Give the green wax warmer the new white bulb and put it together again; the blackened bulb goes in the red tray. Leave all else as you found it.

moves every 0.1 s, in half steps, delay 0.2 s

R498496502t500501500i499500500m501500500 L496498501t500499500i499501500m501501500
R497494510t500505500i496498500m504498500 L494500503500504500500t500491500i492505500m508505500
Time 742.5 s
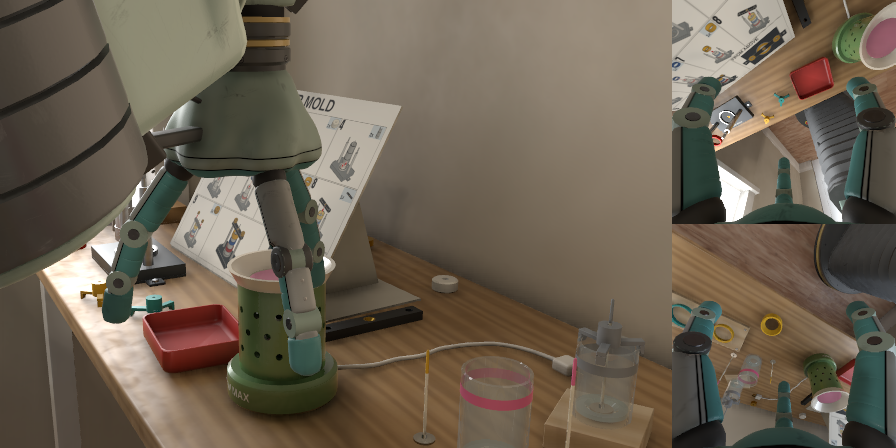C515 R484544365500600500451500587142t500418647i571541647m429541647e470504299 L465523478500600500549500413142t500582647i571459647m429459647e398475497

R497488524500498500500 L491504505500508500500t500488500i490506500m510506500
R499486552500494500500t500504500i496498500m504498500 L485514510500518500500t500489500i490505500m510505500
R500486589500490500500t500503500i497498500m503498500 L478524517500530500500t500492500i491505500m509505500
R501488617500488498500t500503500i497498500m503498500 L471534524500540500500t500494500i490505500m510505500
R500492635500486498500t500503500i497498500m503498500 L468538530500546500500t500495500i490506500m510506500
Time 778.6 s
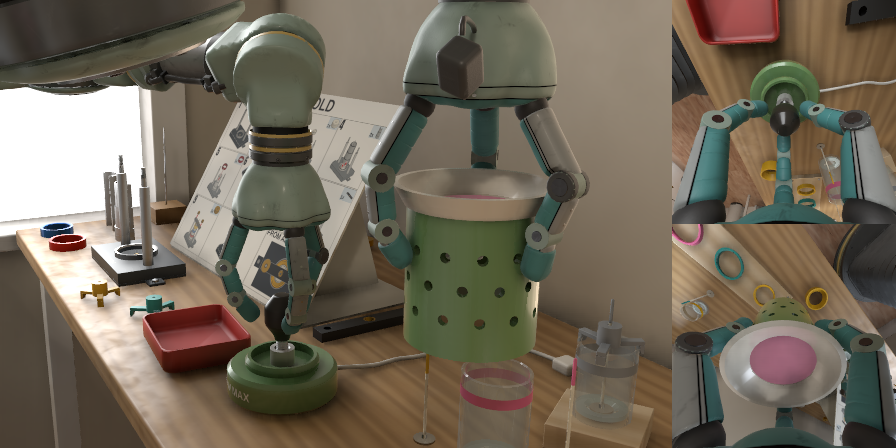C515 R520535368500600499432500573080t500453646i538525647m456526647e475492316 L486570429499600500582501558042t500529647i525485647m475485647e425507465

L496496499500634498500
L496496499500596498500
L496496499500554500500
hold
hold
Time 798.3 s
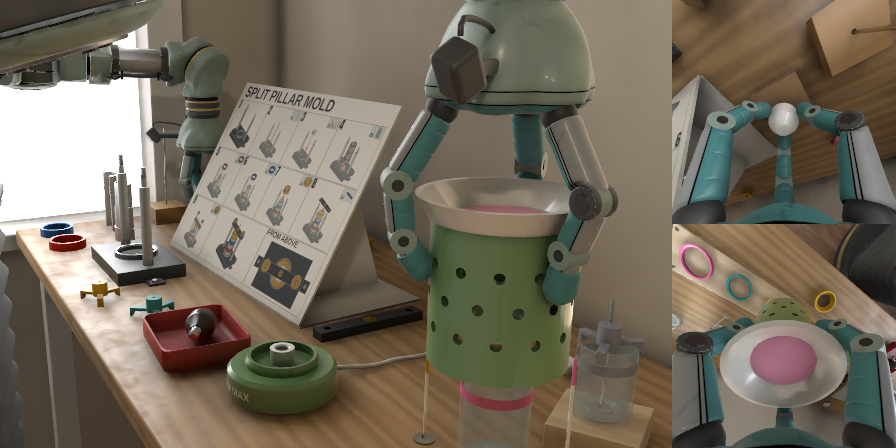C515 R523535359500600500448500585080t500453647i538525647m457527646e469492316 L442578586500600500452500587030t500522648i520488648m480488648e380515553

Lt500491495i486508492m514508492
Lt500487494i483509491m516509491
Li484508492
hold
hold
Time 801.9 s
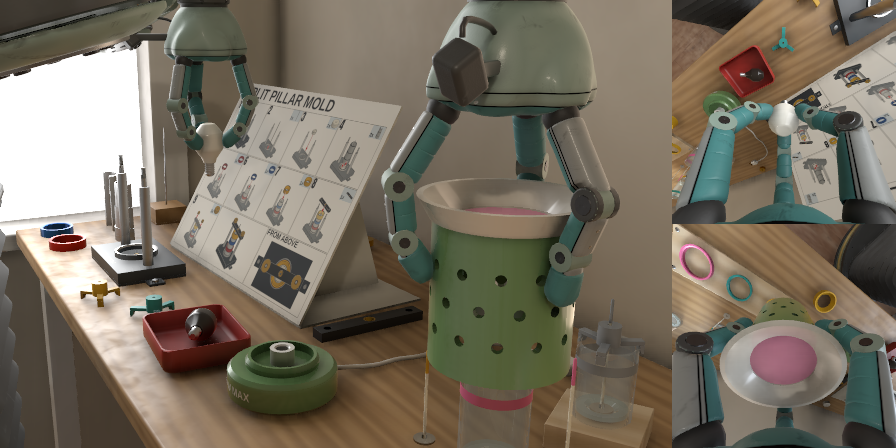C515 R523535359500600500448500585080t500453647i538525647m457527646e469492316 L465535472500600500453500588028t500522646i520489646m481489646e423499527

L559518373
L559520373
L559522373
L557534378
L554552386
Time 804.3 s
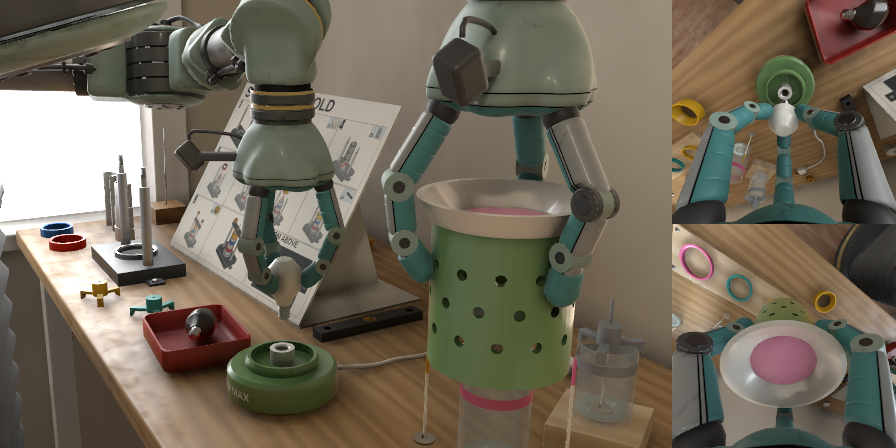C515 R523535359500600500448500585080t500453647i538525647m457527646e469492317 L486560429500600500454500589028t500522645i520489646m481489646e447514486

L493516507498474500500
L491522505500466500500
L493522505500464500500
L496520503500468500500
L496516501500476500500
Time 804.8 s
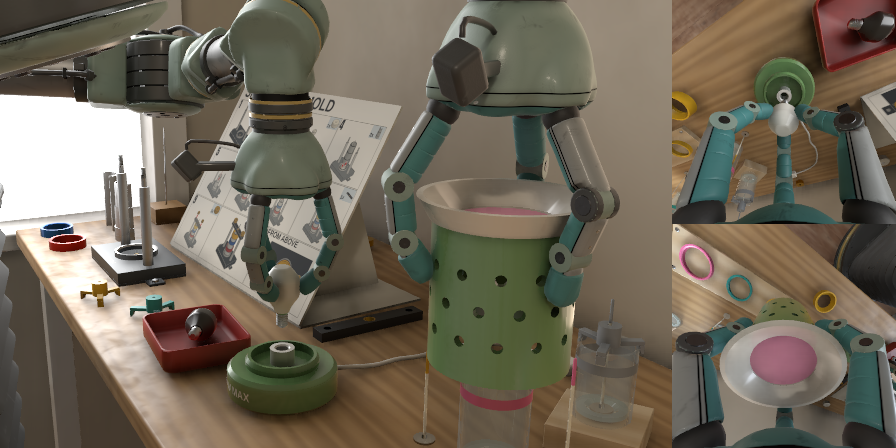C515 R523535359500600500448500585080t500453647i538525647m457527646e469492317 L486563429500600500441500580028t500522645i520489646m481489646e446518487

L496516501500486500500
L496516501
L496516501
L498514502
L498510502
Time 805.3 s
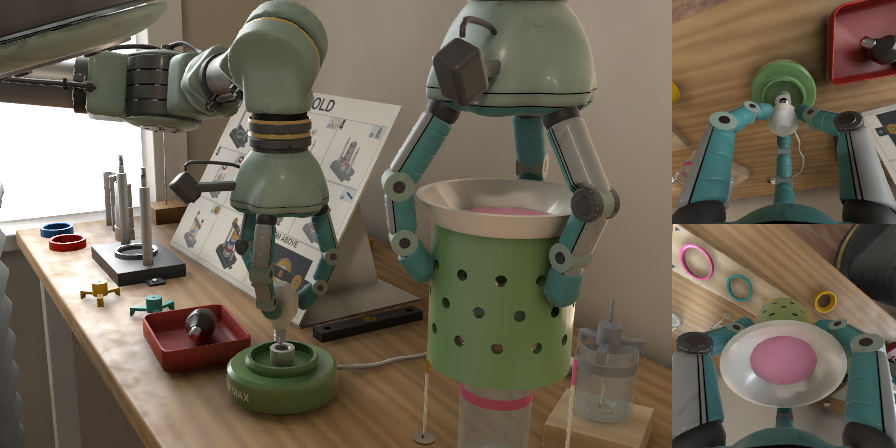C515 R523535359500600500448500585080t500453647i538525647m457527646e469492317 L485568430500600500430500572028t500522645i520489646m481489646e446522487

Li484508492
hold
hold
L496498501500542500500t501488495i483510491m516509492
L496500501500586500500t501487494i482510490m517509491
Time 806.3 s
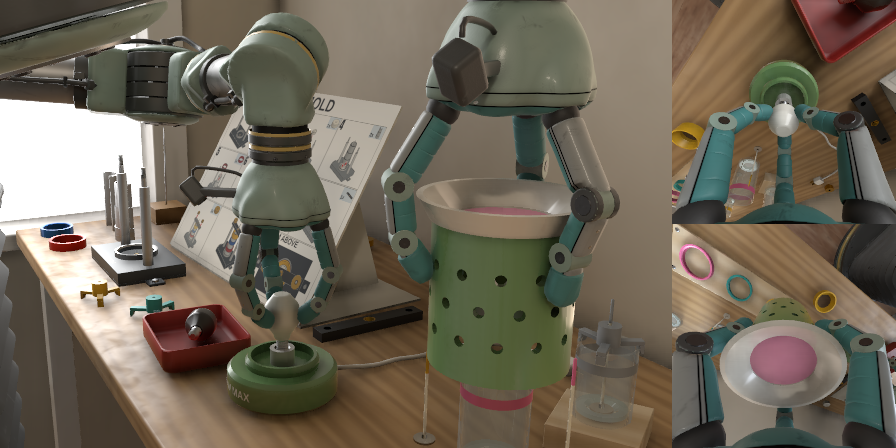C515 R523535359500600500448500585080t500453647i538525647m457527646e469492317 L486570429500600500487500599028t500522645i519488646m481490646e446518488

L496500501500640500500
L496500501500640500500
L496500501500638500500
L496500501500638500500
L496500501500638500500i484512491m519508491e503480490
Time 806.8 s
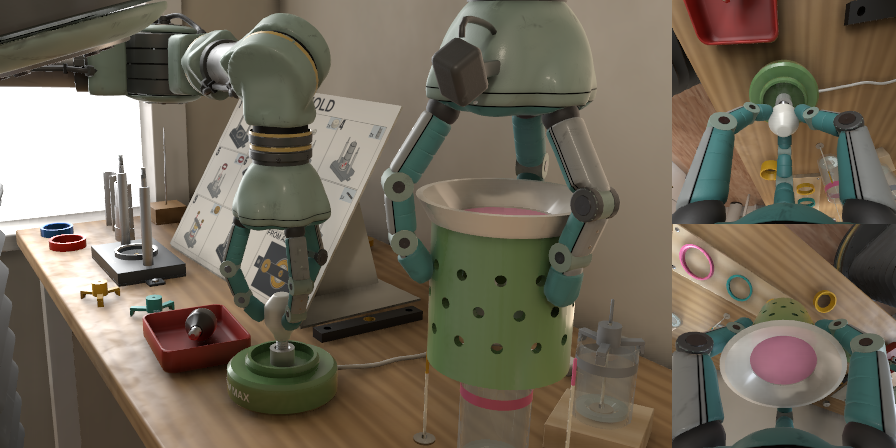C515 R523535359500600500448500585080t500453647i538525647m457527646e469492317 L486570429500600500576500565028t500522645i519488646m481490646e446511488

L496500501500640500500
L496500501500640500500
L496500501500640500500
L496500501500638500500
L496500501500638500500
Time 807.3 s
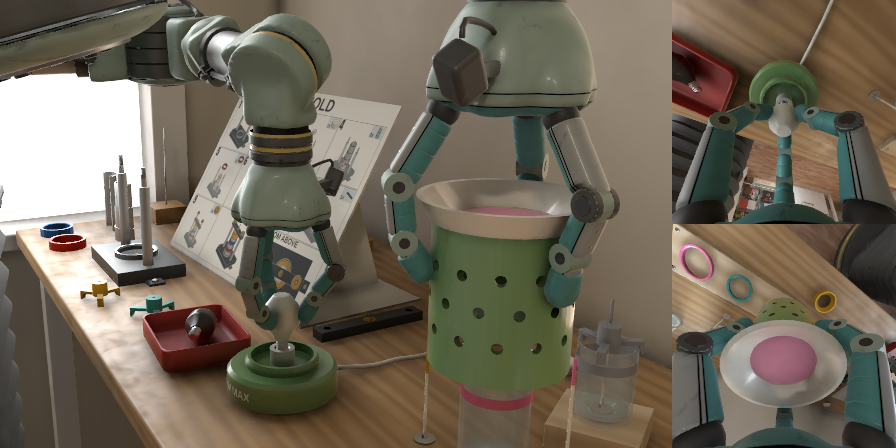C515 R523535359500600500448500585080t500453647i538525647m457527646e469492317 L486570429500600500597500474028t500522645i519489646m481490646e446506488

L496500501500638500500
L496500501500640500500
L496500501500640500500
L496500501500640500500e501490492
L496500501500638500500
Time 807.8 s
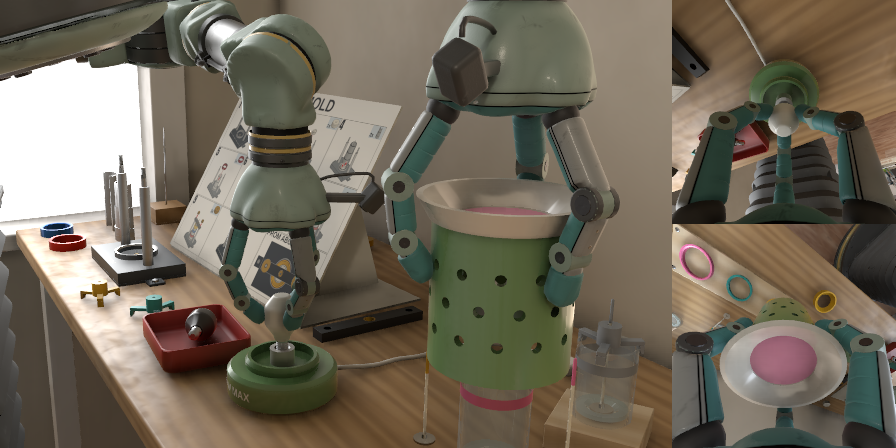C515 R523535359500600500448500585080t500453647i538525647m457527646e469492317 L486570429500600501533501405028t500522645i520489646m481490646e446500487

L496500501500638500500
L496500501500638500500
L496502501500640500500
L496502501500640500500
Rt499517497m535483489 L496500501500640500500
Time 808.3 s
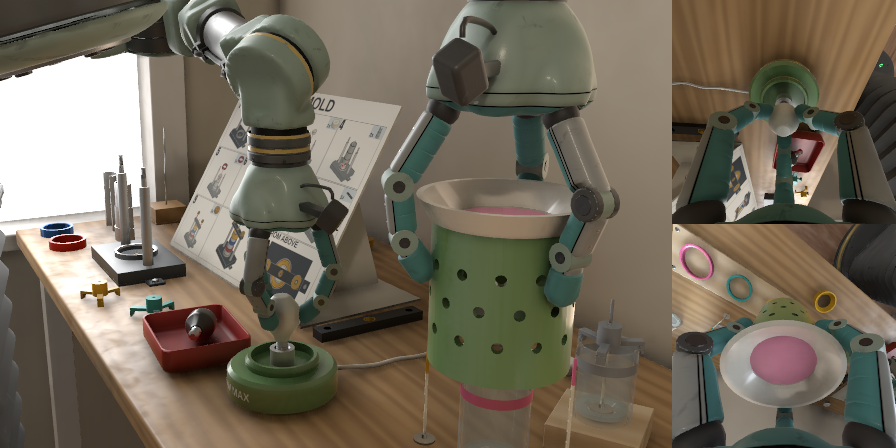C515 R523535359500600500448500585080t500453647i538525647m457527646e469492317 L486570430500600501440501420028t500522645i520489646m482490646e445497486

L496500501500632500500
L496500501500596500500
L496500501500554500500
hold
hold
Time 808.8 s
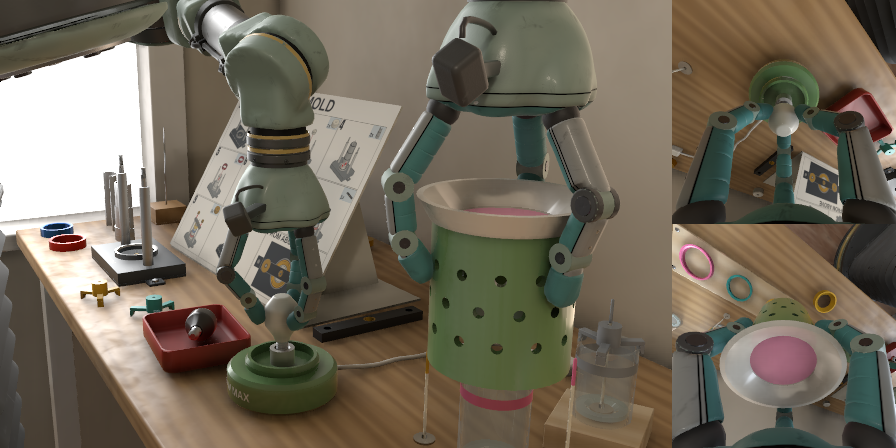C515 R523535359500600500448500585080t500453647i538525647m456526646e469492317 L486570430501600500400501496028t500522645i520489646m482489646e445494486

hold
hold
L496498501
Rt499516497m536484489
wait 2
L496500501500498500500t500492497i489506495m511505495
L496500501500496500500t500499499i498501499m502501499
L496500501500494500500t500501500i501500500m499500500
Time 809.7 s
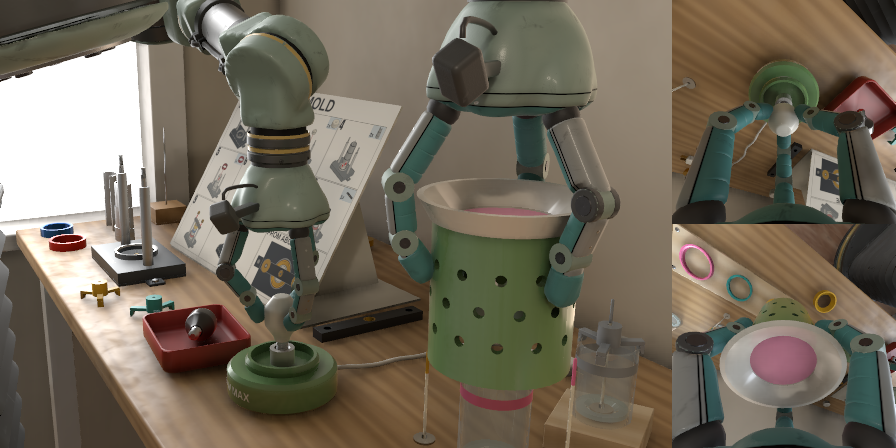C515 R523535359500600500448500585080t500453647i538525647m456526646e469492317 L486570430501600500400501498028t500522645i520489646m482489646e445494486

L496500501500486500500t500503500i502499500m498499500
L496500501500450500500t500504500i502499500m497499500
L496500499500408500500i502499500m497499500
L496498499500374500500t500501500
L498496502500360500500i501499500m498499500
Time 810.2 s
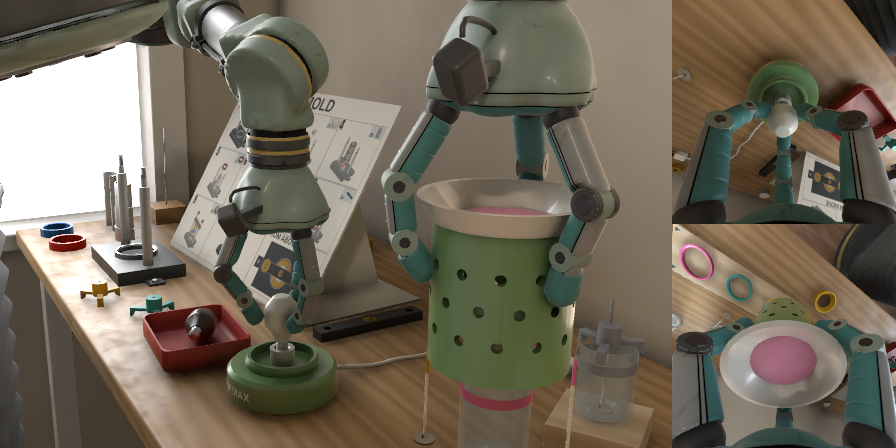C515 R523535359500600500448500585080t500453647i538525647m456526646e469492317 L485571430500600500403500476036t500526645i524487646m479487646e445495486

L498496502500356500500t500501501i501499500m497498500
L498496502500354498500t500502501i501499500
L496496501500354498500t500503501i501499500
L496496501500354498500e504528503
L496496501500356500500
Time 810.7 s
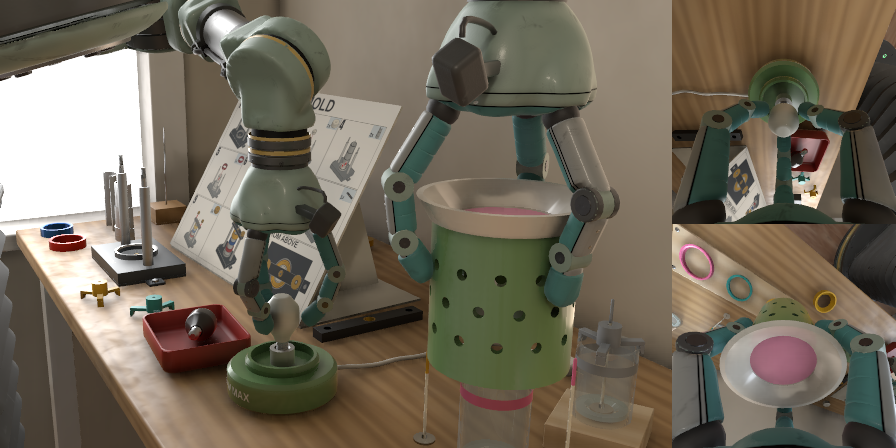C515 R523535359500600500448500585080t500453647i538525647m456526646e469492317 L485571430500600501468501405041t500528646i525486646m475486646e445497486

L498498502500354500500
L498496502500354500500
L498498502500354498500
L496496499500356498500
L496496501500356500500
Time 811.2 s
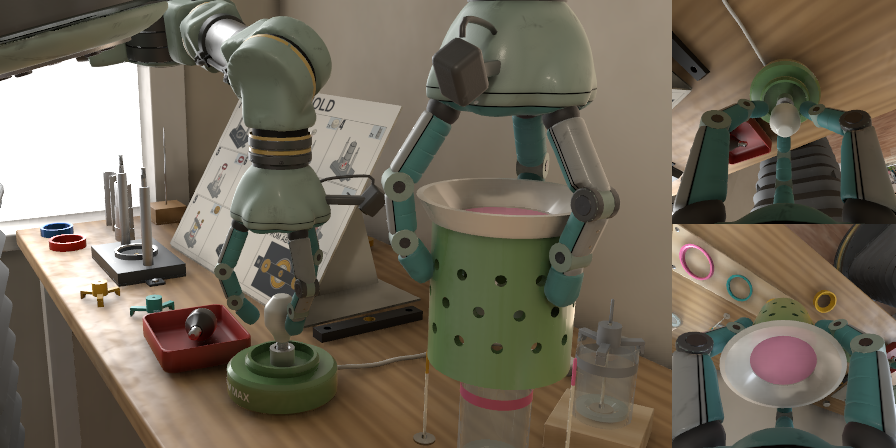C515 R523535359500600500448500585080t500453647i538525647m456526646e469492317 L485570430499600501564501424042t500529646i525486646m475485646e446502487

L498496502500354500500
L498498502500354500500
L498496502500354498500
L496498501500356500500
L496496501500354500500e502536498
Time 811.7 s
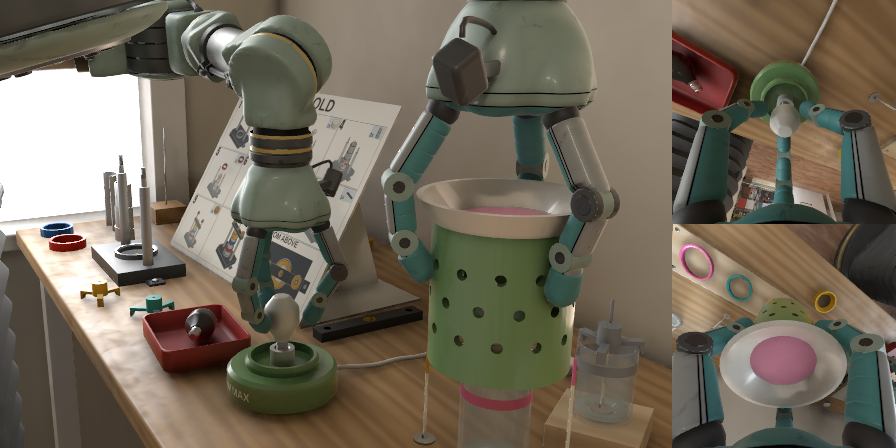C515 R523535359500600500448500585080t500453647i538525647m456526646e469492317 L486570430499600500599501515042t500529646i525486646m475485646e446506488

L496496501500354500500
L498496502500354500500
L498496500500356500500
L498498500500356500500
L496498499500356500500
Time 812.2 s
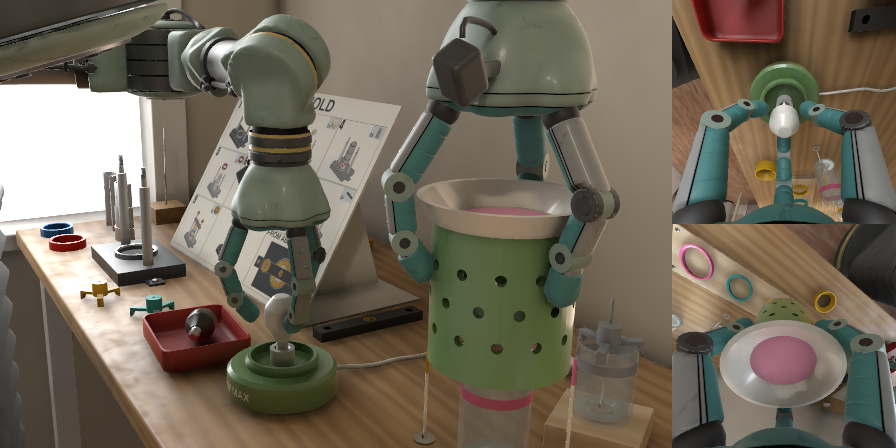C515 R523535359500600500448500585080t500453647i538525647m456526646e469492317 L486570430499600499538501592042t500529646i525486646m475485646e446513489

L496498501500354500500
L496496501500362500500e499538492
L496496501500400500500
hold
L498498502500480498500
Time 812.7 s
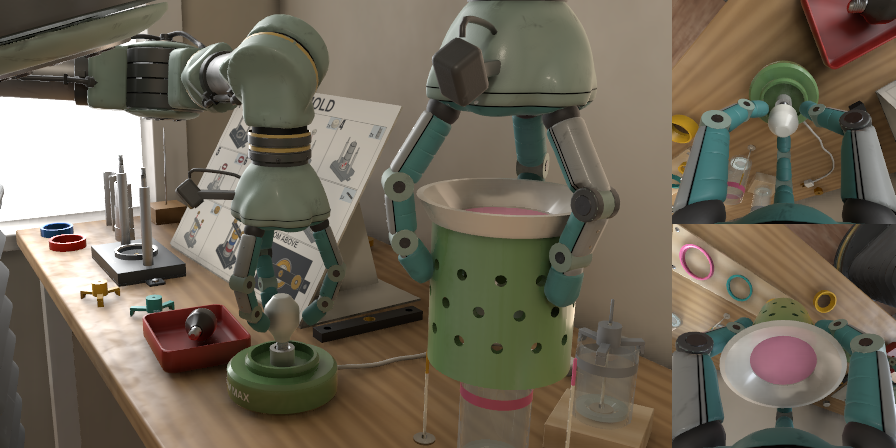C515 R523535359500600500448500585080t500453647i538525647m456526646e469492317 L485570430500600499446501584042t500529646i525486646m475485646e446520488

Rt499516497i468489490m537485489
hold
L496496501500500500500
hold
Lt500492500i493503500m506504500
Lt500488500i490505500m510506500
Lt500488500i490505500
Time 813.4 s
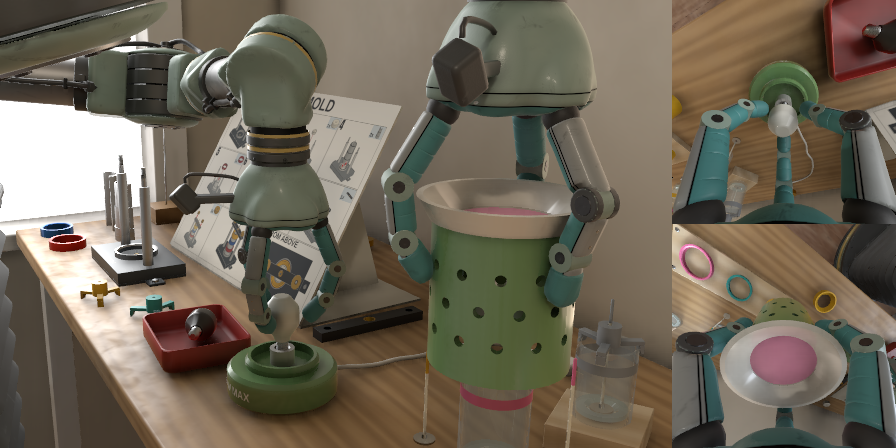C515 R523535359500600500448500585080t500453647i538525647m456527646e469492317 L485570430500600499439501579042t500529646i525486646m475485646e446520488

L498498502t500500499i499501499m501501499
Lt500496496i492505495m508505495
Lt500490494i485509491m515509491
Lt500486493i482510490m518510490
Lt500492497i488506495m512506495
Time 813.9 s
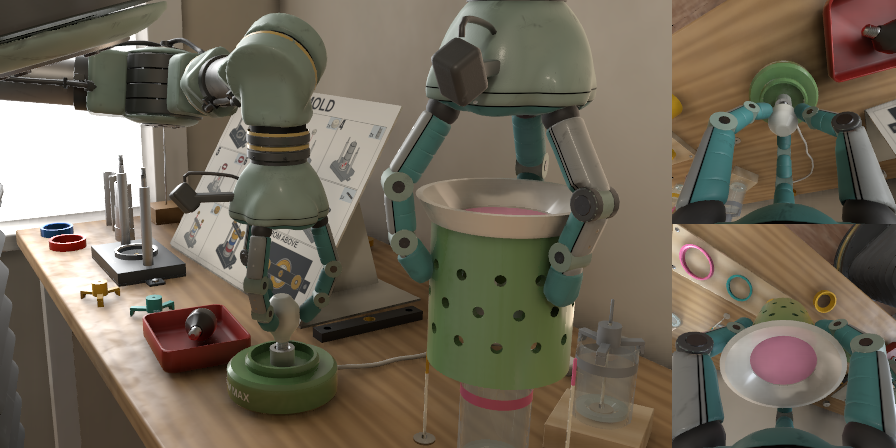C515 R523535359500600500448500585080t500453647i538525647m456527646e469492317 L485570430500600499439501579030t500522646i520489646m480488646e446520488

L496496501500524500500
L496498501500564500500i489506495
L498498502500604500500
L498500502500628500500
L498500502500636500500
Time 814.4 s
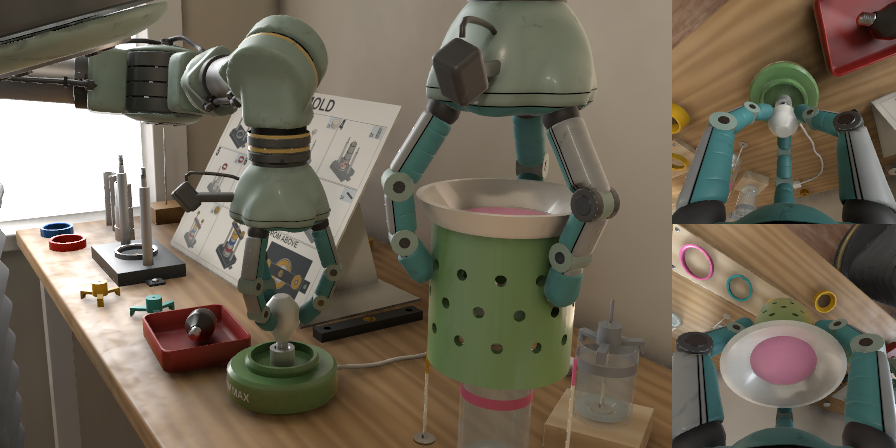C515 R523535359500600500448500585080t500453647i538525647m456527646e469492317 L486570430500600500471500596029t500521646i519489646m480489646e446518488

L496500501500638500500
L496502501500638500500t500491496i488507494m514507494
L496502501500638500500t500489496i486508493m516507493e501480496
L496502501500638500500t500488495i484509492m518508491
L496504501500638500500
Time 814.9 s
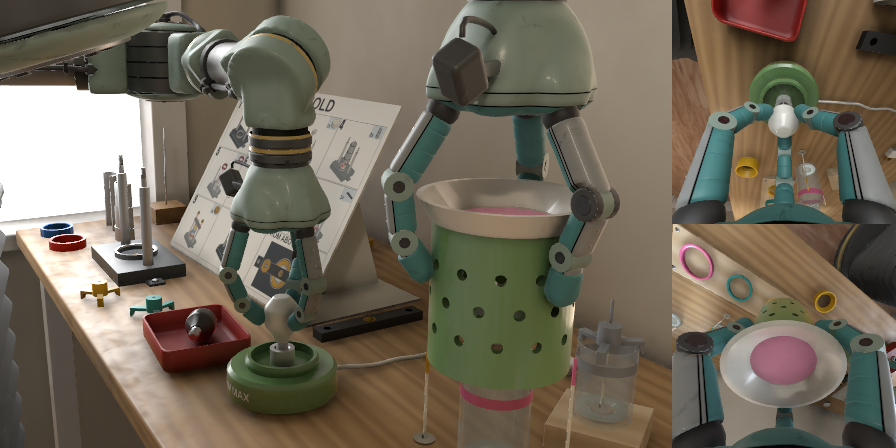C515 R523535359500600500448500585080t500453647i538525647m456527646e469492317 L486570430500600500554500584028t500521646i519489645m479489646e446511488

L496504501500638500500
L494504501500636500500
L494504501500636502500
L494504501500638502500
L494504501500638502500
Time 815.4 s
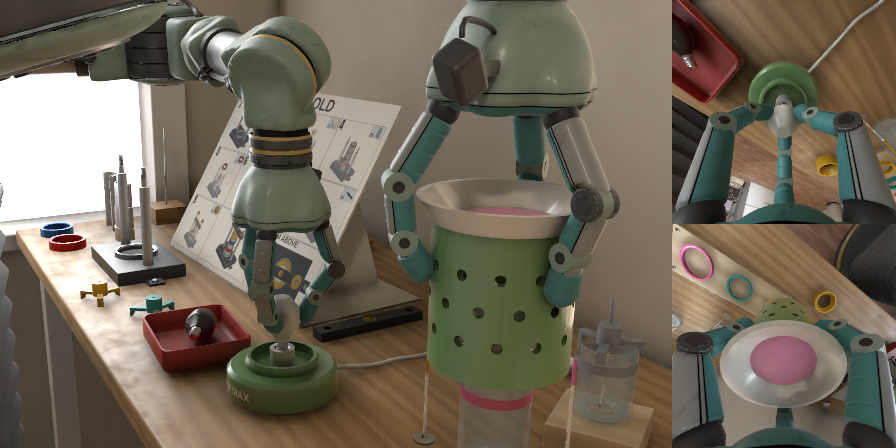C515 R523535359500600500448500585080t500453647i538525647m456527646e469492317 L486571430500600500600500503028t500522646i519489645m480489645e446506488

L494504501500638500500
L494504503500638500500
L494504503500638500500
L494504503500638500500e501492494
L494504503502638500500
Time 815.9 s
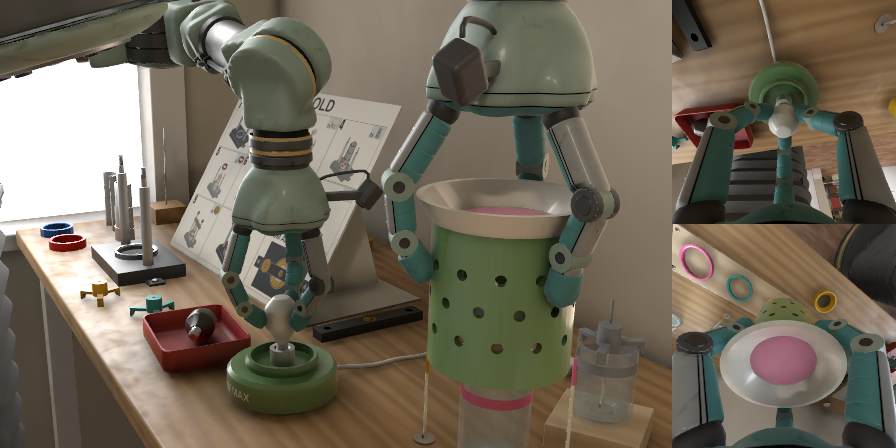C515 R523535359500600500448500585080t500453647i538525647m456527646e469492317 L486571429500600500559500419028t500522646i519490645m480490645e446501487

L494504503502638500500
L494504503502638500500
L496504503500638500500
L496504503500638502500
L496504503500638502500
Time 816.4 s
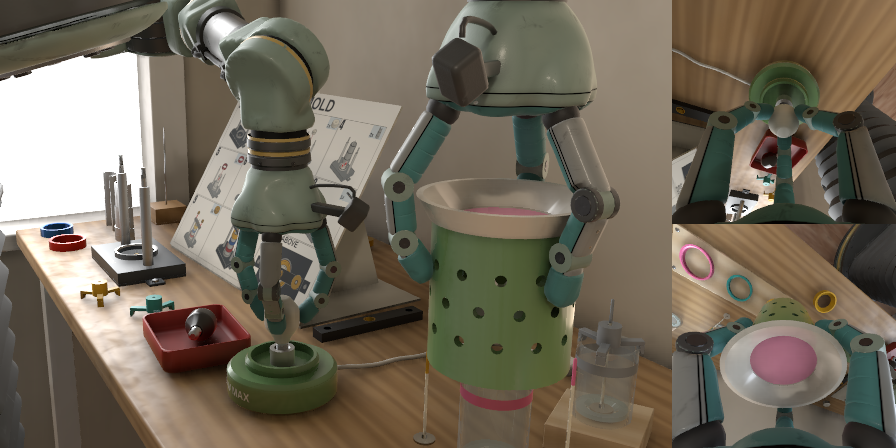C515 R523535359500600500448500585080t500453647i538525647m456527646e469492317 L486571429501600500467501406028t500522646i519490645m480489645e445497486

L496504503502638500500
L496504503500638500500
L496504503500638500500
L496504503500616500500
L496504503502574500500
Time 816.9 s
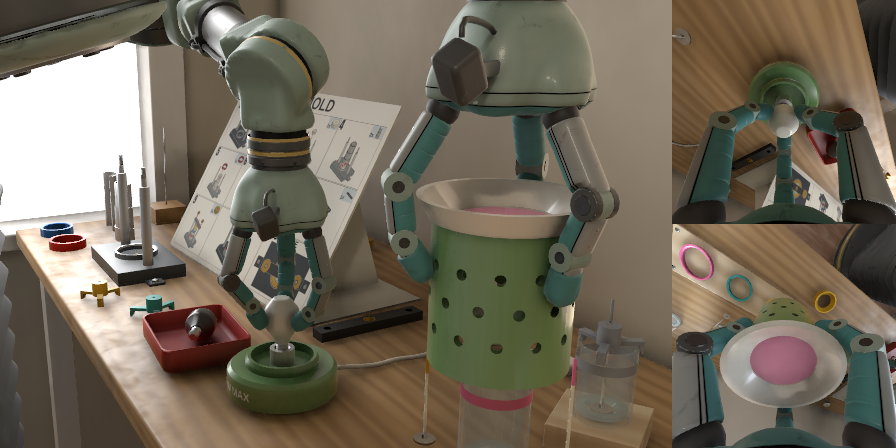C515 R523535359500600500448500585080t500453647i538525647m456527646e469492317 L485571429500600500403500474028t500521645i520489645m480489645e445494485

hold
hold
L497504504500502500500
hold
hold
